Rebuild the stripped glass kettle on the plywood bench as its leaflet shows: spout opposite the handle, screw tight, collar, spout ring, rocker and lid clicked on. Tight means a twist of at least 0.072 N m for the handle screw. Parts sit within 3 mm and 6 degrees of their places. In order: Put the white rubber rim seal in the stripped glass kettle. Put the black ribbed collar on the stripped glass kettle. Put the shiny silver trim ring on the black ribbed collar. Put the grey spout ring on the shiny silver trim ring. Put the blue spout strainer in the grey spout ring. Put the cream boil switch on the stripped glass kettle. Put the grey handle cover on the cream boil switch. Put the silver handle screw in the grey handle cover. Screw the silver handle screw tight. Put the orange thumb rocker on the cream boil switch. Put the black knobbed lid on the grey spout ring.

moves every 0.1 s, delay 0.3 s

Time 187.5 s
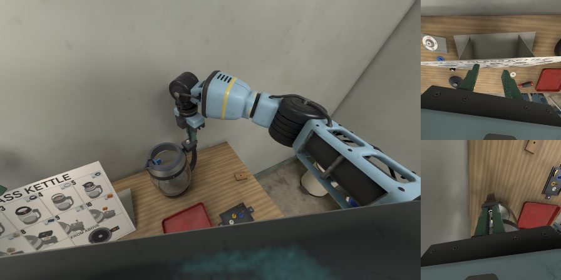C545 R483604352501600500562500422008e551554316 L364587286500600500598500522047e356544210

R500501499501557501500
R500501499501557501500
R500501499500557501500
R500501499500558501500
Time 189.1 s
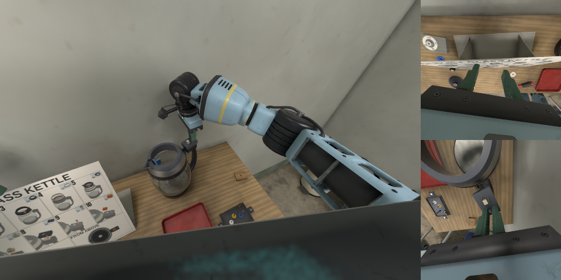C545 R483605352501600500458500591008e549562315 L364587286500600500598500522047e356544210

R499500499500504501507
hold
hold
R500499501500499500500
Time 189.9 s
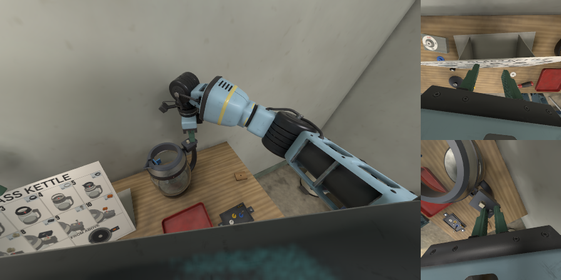C545 R483604352500600501488499599015e549563315 L364587286500600500598500522047e356544210

R500499501500456499500
R500500500500448499500
R500500500500444499500
R500500500499443500500e501498501
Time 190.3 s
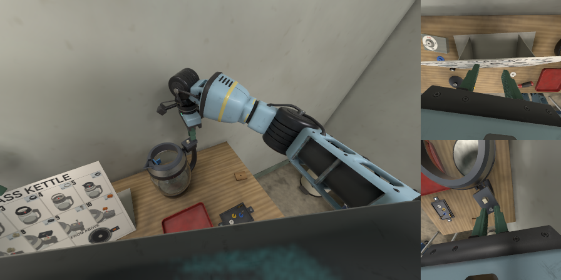C545 R483602352500600500442500582015e549560315 L364587286500600500598500522047e356544210

R500500500499443500500
R501501500499444499500
R500499500500443499500
R500500500500443499500
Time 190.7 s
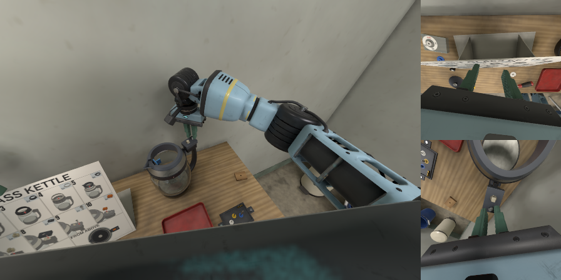C545 R483602352500600500401500512015e550558316 L364587286500600500598500522047e356544210

R500500500499443500500
R500500500499444500500
R501501500500444499500
R500500500500443499500
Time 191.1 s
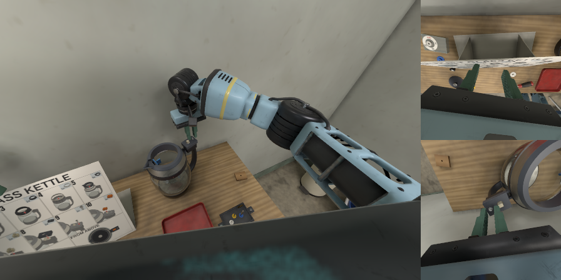C545 R483602352500600500425500434015e550556316 L364587286500600500598500522047e356544210

R500500500499443499500
R500500500499443500500
R500500500499443500500
R500500500499443499500
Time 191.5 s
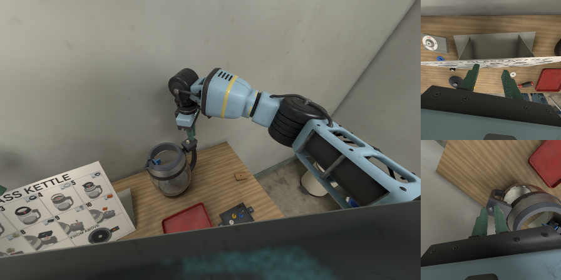C545 R483602352501600501499501400015e550554316 L364587286500600500598500522047e356544210

R500500500499444499500e499500500
R500500500500445500500
R500500500500451500500
R500499500500461499500
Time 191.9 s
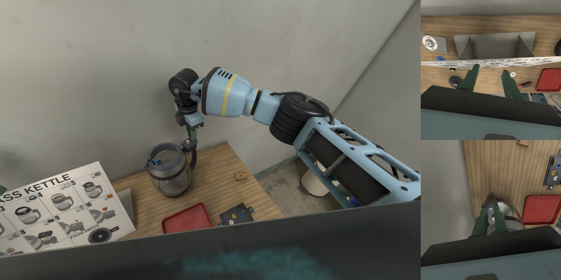C545 R483602352500600500566500425015e551552316 L364587286500600500598500522047e356544210

R500500500500478499500
R500501500500492500500
hold
R500500500
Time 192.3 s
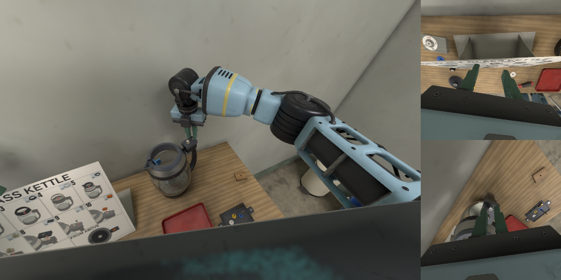C545 R483602352500600501598500481015e551552317 L364587286500600500598500522047e356544210

hold
R499503500499500500500
R499507500
R500508500
R500505500500500500485
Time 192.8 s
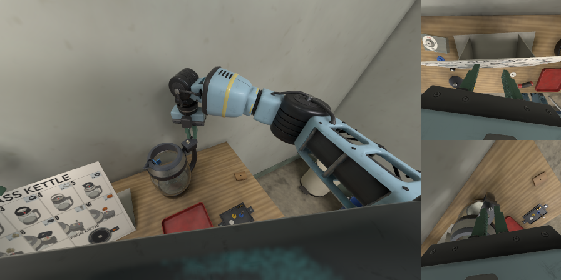C545 R483602352500600501599500483015e551552316 L364587286500600500598500522047e356544210

R500502500
R500501500
hold
R500501500500503500500
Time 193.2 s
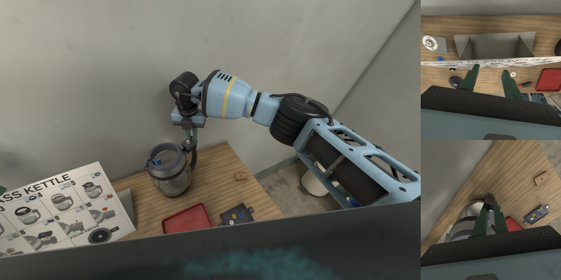C545 R483604352500600500599500483009e551553316 L364587286500600500598500522047e356544210

R500501500500516500500
R500501500500531500500
R500501500500545500500
R500501500500553500500
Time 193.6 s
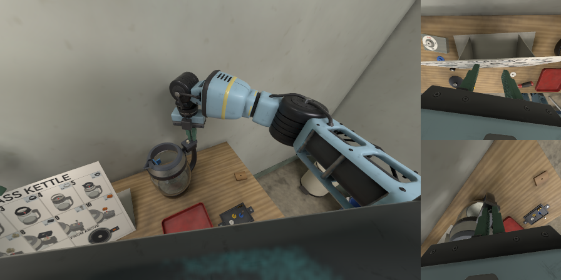C545 R483604352500600500598500482008e551553316 L364587286500600500598500522047e356544210

R500501500501557501500
R500500500501558501500
R500500500500558500500
R500500500500558500500
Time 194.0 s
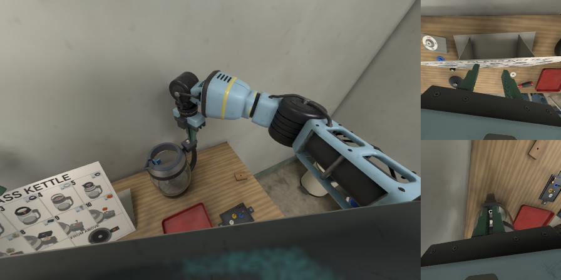C545 R483605352500600499571499430008e550554316 L364587286500600500598500522047e356544210

R500500499501558500500e499507498
R500500499501558500500
R500500499500558501500
R499500500500558501500
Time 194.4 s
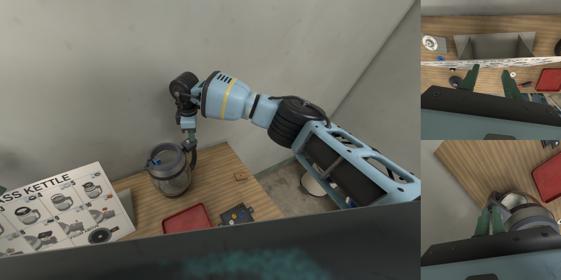C545 R483605352500600499493499400008e550555316 L364587286500600500598500522047e356544210

R499500500500558500500
R499500499501558500500
R499500499501557500500
R499500499500557501500
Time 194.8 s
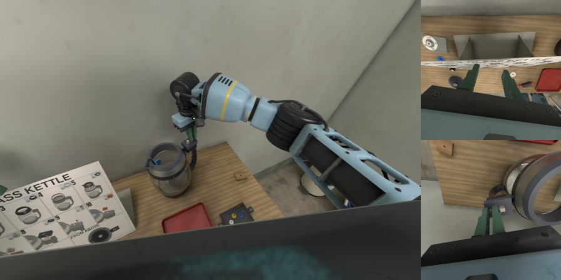C545 R483605352500600499420500440008e550558316 L364588286500600500598500522047e356544211

R499500499500558501500
R498500499500558501500
R498500499500558500500
R498500499500556500500
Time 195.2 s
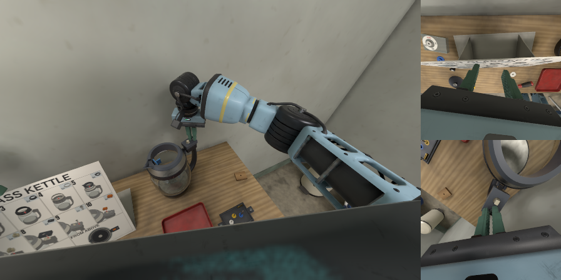C545 R483605352500600500402500521008e549560315 L364587286500600500598500522047e356544210

R498500499500549501500
R498499499500540501500
R499499499500525500500
R499500499500512500510
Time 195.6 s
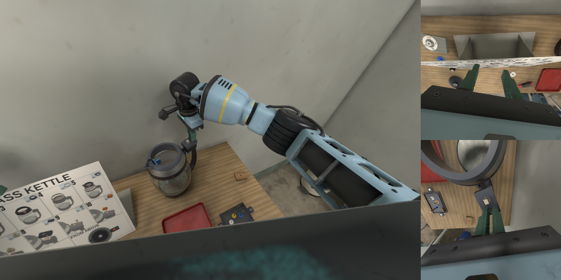C545 R483605352501600500451501587008e549562315 L364587286500600500598500522047e356544210

R499500499500504500507
hold
hold
R500499501500499500500
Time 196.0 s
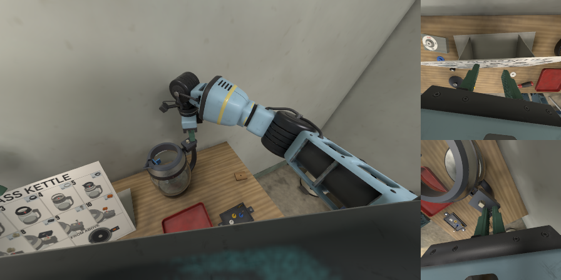C545 R483605352500600499490501599015e548563315 L364587286500600500598500522047e356544210

R500495501500494500500
R500491500500487500500
R501493500500477500500
R501497500500467500500
